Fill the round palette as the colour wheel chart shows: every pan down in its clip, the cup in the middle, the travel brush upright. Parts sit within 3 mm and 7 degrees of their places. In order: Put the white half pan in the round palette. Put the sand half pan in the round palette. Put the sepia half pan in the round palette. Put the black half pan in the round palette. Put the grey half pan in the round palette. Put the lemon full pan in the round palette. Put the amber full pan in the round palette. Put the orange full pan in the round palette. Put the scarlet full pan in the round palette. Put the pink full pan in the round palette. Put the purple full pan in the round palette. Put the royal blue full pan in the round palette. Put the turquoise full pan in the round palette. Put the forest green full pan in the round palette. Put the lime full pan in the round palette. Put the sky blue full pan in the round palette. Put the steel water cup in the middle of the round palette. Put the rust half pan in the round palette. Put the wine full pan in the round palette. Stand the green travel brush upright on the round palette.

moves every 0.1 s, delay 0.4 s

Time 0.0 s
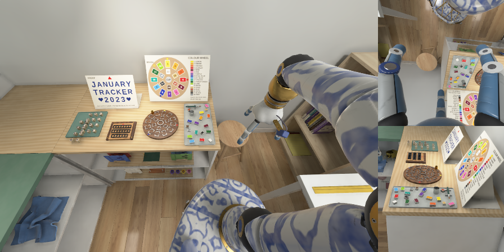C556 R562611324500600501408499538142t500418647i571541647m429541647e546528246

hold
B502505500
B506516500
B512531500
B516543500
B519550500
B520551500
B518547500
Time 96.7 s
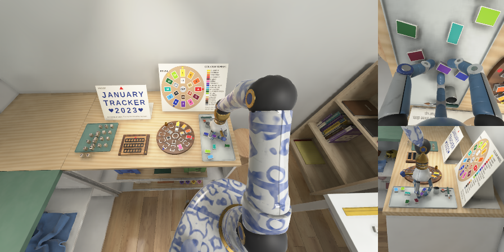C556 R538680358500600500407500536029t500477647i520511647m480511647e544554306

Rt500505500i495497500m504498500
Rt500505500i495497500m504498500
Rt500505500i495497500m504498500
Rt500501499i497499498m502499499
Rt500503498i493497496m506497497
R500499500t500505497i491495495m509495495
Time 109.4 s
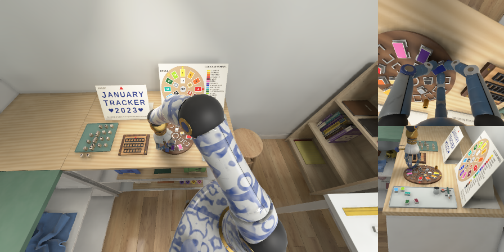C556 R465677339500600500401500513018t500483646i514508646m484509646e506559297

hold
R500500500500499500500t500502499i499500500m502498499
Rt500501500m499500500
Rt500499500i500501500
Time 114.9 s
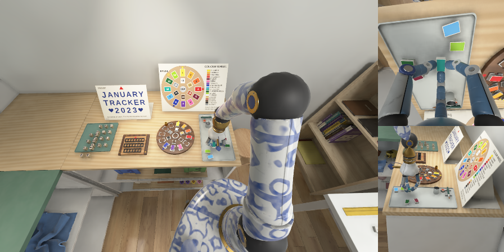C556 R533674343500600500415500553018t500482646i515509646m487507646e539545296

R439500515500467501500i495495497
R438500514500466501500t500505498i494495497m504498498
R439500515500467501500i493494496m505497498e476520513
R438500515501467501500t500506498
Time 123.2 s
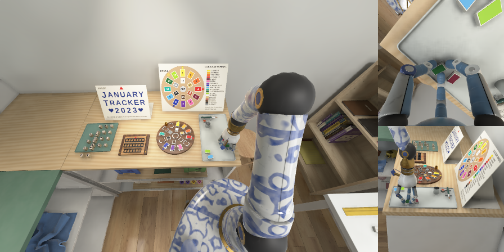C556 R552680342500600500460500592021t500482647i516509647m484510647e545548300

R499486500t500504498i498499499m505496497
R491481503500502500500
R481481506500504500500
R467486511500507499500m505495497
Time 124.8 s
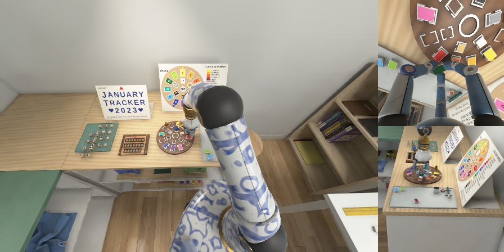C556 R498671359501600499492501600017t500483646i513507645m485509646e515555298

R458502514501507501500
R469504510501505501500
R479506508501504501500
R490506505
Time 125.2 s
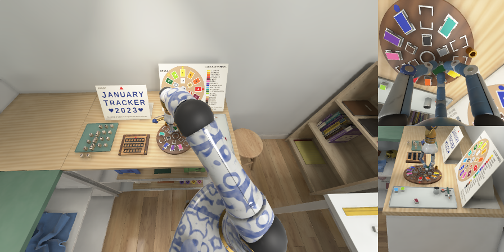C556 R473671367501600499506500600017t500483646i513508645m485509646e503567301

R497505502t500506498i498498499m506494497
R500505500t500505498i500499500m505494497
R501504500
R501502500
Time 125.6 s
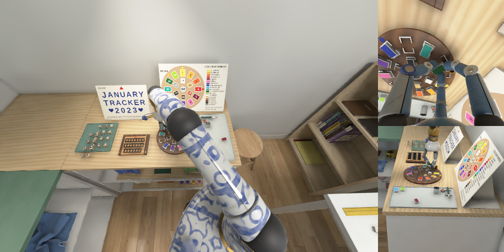C556 R461673370501600500514500599017t500483646i513508645m485509646e497578304

R500502500
hold
R500501500
hold
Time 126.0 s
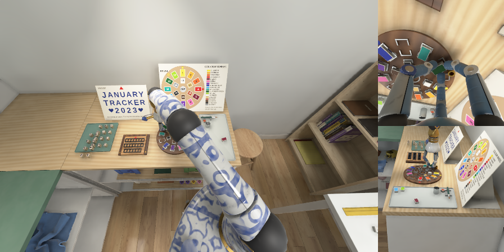C556 R460675370500600500514500599018t500483646i514508646m485509646e496580305

R500501500
hold
hold
hold
R500501500
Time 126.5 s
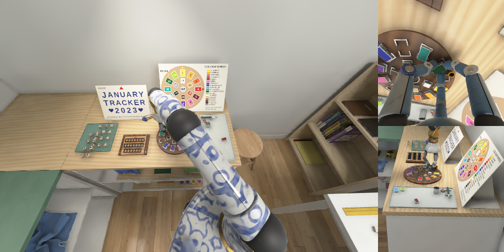C556 R460676370500600500513500599018t500483646i514508646m485509646e496580305

R500502499
R500504499
R500504500
R500503500
hold
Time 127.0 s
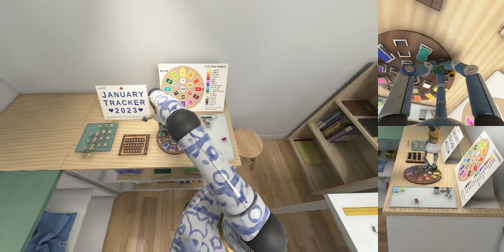C556 R460676370500600500513500599018t500483646i514508646m485509646e496580305

hold
hold
hold
Rt500503499i499500500m503497499
Rt500499500i499500500m500499500
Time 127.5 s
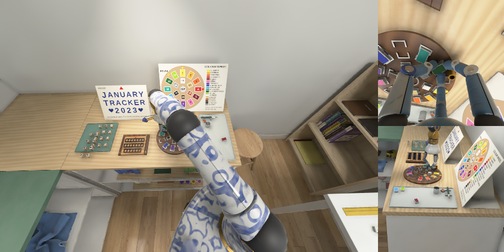C556 R460677370500600500513500599018t500483646i514507646m485509646e496581305

Ri501500500m499500500
Rt500498500i502501500m498501500
R500500500t500498500i503501500m497501500
R500497500t500497500i503502500m497502500
R500490500t500492499i508505500m491505500
R502484499500499500500t500492500i509506501
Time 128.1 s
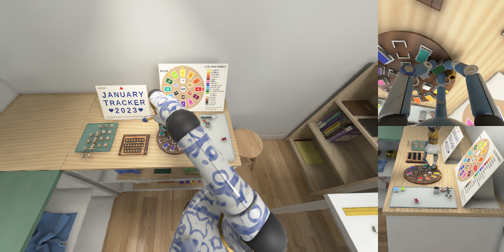C556 R460677370500600500513500599019t500481647i514508646m484510646e496581305

R512485493500494500500t500494500m494503501
R525489487499488500500
R537494479499481500500
R546497475499476500500e522462487
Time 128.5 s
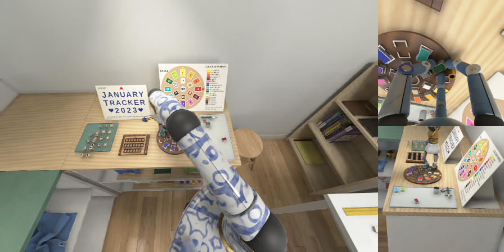C556 R460676370500600500513500599028t500477646i518510646m481512646e496580305

R553499470500472500500
R558499468499471500500
R560499466499470499500
R561499466499470499500
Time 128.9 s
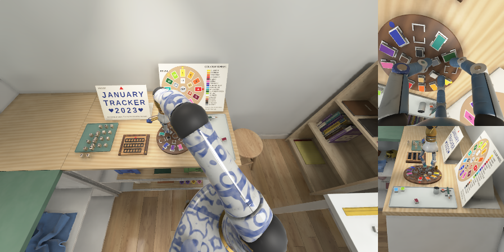C556 R469671365500600500497500600042t500471646i525514647m475515647e501569302

R560499466499470500500
R559500468499471500500
R552502471499474499500
R541505477499479499500
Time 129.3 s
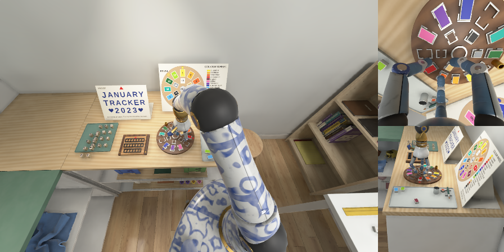C556 R493671353499600501457499591042t500471647i525515647m474515647e514553296

R529508484499484499500
R519510490499490499500
R509508495499495500500
R503505499
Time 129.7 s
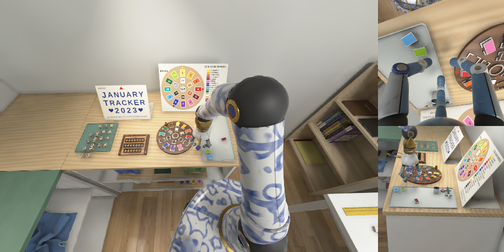C556 R516672340499600501425499566042t500471647i525515647m474515647e530544292

hold
R500501500
hold
R500501500
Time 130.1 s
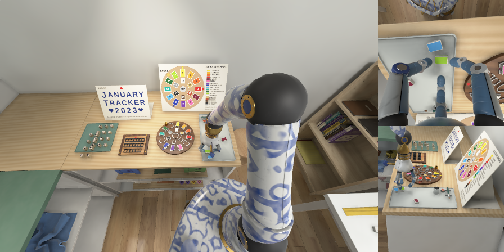C556 R525675335500600500415500553042t500471647i525515647m474515647e535543293

hold
hold
hold
R500505500
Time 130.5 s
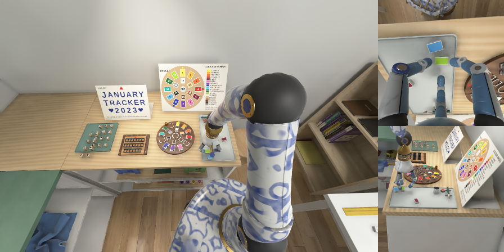C556 R525676335500600500415500553042t500471647i525515647m474515647e535544293

R499510500
R499510500
R499506500
R500503500
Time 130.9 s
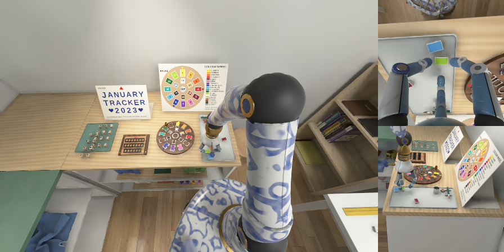C556 R525676335500600500415500553042t500471647i525515647m474515647e535544293

hold
hold
hold
Rt500505500i495497500m505497500
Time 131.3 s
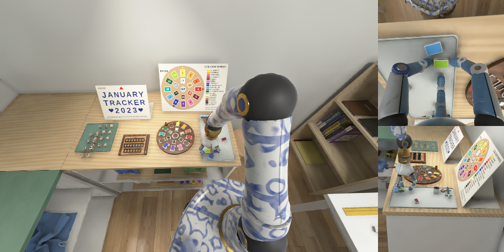C556 R525680335500600500415500553042t500471647i525515647m474515647e535546296

hold
Rt500505500i495497500m505497500
Rt500501500i499499500m505497500
Rt500499500m505497500
Rm505497500
Rm505497500
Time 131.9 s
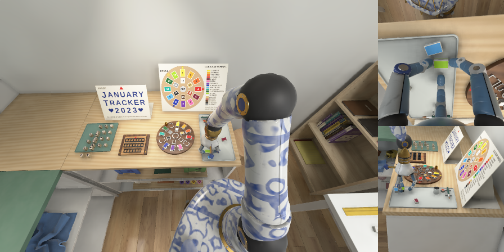C556 R525680335500600500415500553035t500474647i522513647m478513647e535546296

Rt500501500m505497500
Rm505497500
Rm505497499
Rm505497499
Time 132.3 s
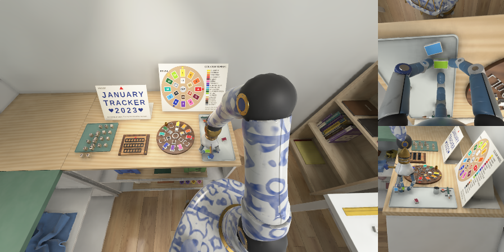C556 R525680335500600500415500553031t500474647i522513647m483510647e535546296

Rm505497499
hold
Rm504498500
Rm504498500
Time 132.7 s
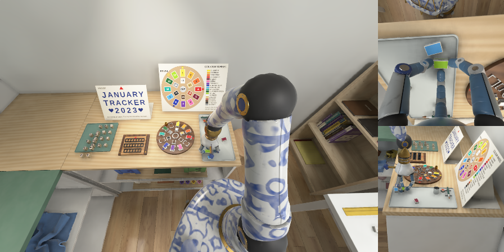C556 R525680335500600500415500553027t500474647i522513647m489507647e535546296

Rt500504498i494497497m503498498
Rt500507497i491495496m504497496
hold
R500496500m504497497
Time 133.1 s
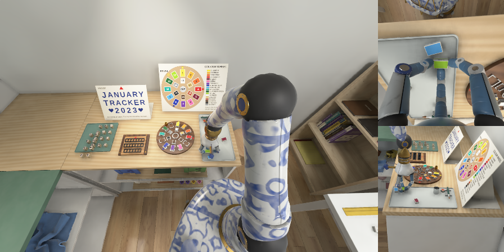C556 R525680335500600500415500553023t500474647i522513647m493504646e535546296

R500490500i494495498m504498498
R496484503500504499500t500505499
R490480508500509499500i495494498
R479482517500515500500
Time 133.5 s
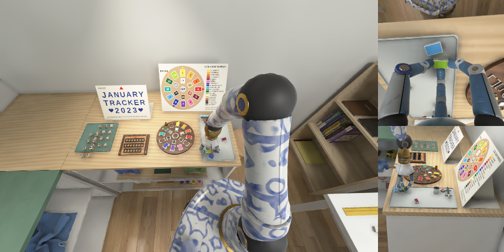C556 R525680335500600500415500553020t500476646i520513646m494503645e535546296

R469488525500522500500
R460494532500526500500e469515509
R454498537500528500500t500507498i492494497m505497497e465521512
R451500539501529500500t500508497i492493496m506497496e465525514
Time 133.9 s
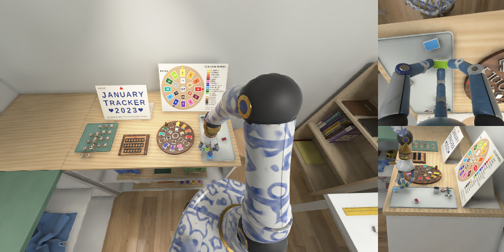C556 R523674337500600500418500558020t500475647i520512647m494503645e534544292

R450501540501530500500i491493496m506496496e466529515
R451501539501530500500e468531515
R451500539501530500500
R454501537502527500500
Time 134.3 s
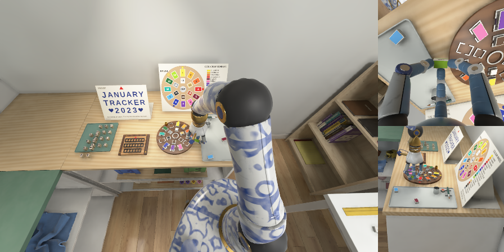C556 R508670349500600499443501582020t500475647i520512647m495503645e523549295

R460502532502524500500
R470503525501519500500
R480505517501513501500
R489507511501507501500
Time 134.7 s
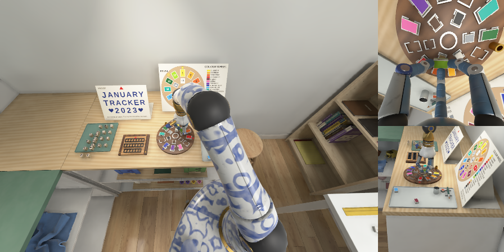C556 R487671365500600499483501599019t500476647i520512647m495503645e509562302

R495506505
R499505502t500507498i493493497m504498498
R501504500t500506498i495493497m503499499
R501503500
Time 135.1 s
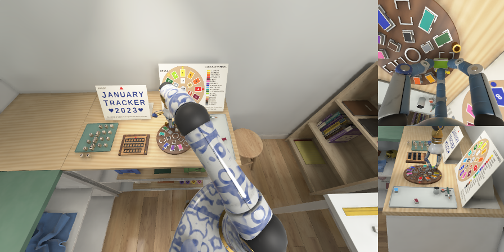C556 R473672375501600499511501599019t500476647i520512647m495503645e502576307

R500502500m503498498
R500502500i494494497
R500502500
hold
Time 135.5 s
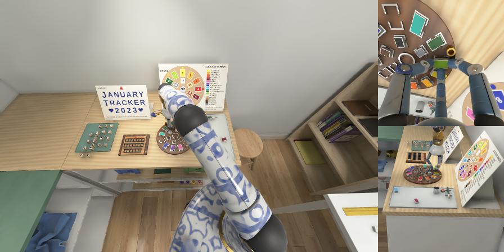C556 R472674376500600500513500599020t500476647i520512647m495503645e501579308

hold
R501500500
hold
hold
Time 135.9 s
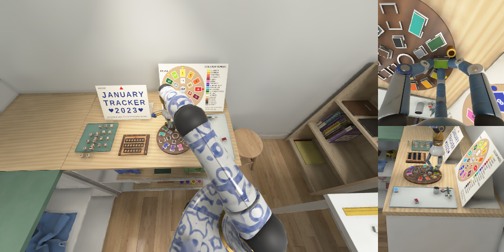C556 R472675376500600500513500599020t500476647i521512647m495503645e501580308

hold
R501500501500500503500
R502501502499500505500
R502501502499499504500
hold
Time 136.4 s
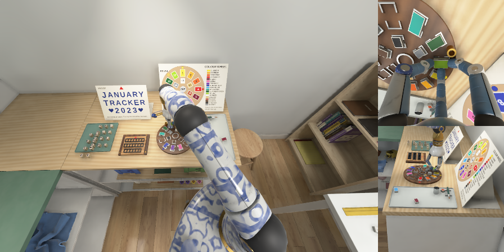C556 R472676376500600500513500599020t500476647i521512647m495503645e501580308

R500500499500500501500
hold
R501500500i493494497m502498499
R500501500
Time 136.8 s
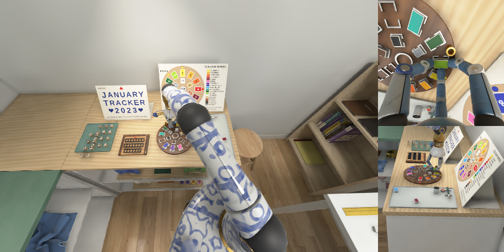C556 R472676377495600499512502599020t500476647i521512647m495503645e503579309

hold
R500500500
hold
hold
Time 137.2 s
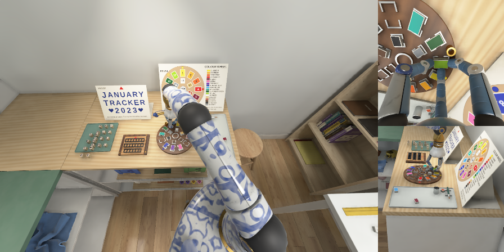C556 R472676377495600499513502599020t500476647i520512647m495503645e503579309

hold
R500500500500499500500
R500502500
R500504500
R500503500
R500502500
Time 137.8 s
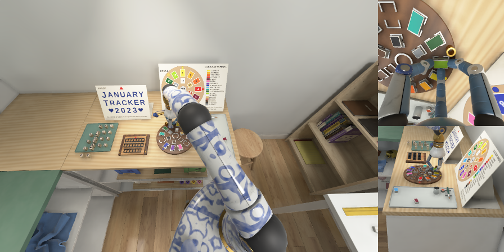C556 R472676377495600499512502599020t500476647i520512647m494503646e503579309

hold
hold
Rt500507497i494493497m503498498
Rt500508497i493492497m505497498
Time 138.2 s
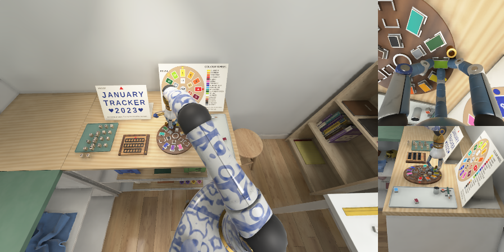C556 R472677377495600499512502599020t500476647i520512647m494503646e503580310

Rt500509497i492492496m505497497
Rt500508497
Rt500506498i494494497m504498498
Rt500502499i498498499m501499499
R500500500500499499500t500499500i501500500m499500500
Rt500499500i501501500m499501500
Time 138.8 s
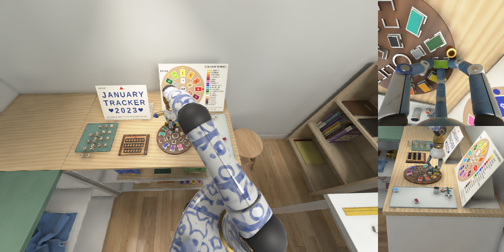C556 R472678377495600499512502599020t500476647i520512646m495503646e503580310

R500500500500500500500t500498500i502501500m498501500
R500499500t500498500i503501500m498502500
R500497500t500495499i506503500m493504500
R500490500t500495500m487507501
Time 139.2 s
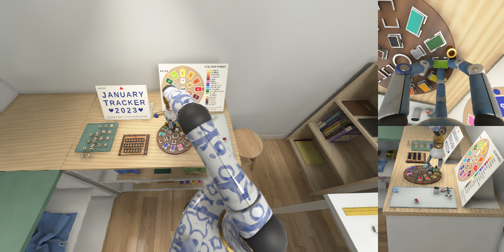C556 R472678377495600499511502599021t500475647i520512646m494503646e503580310

R501484499t500498500i503502500m484509501
R508485492500497500500t500501500i499500500
R517490483500492500500t500503500
R526494474500487500500
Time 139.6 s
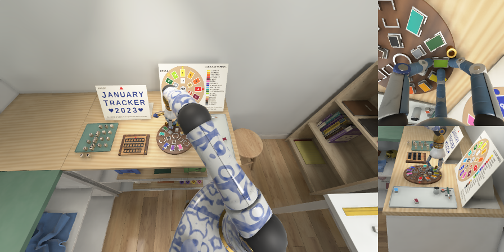C556 R472677377495600499511502599028t500471647i524514646m491505646e503579310

R532497467500484499500
R537498463500482499500
R540499460500481499500
R542499458500481499500
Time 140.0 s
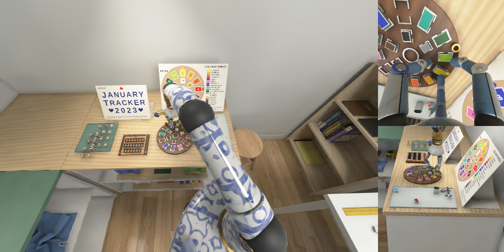C556 R475672374495600499506501600042t500470647i525515646m477513647e505572307

R542499458500481498500
R542500458500480498500
R542500459500480498500e521478481
R542500458499481498500e521480481
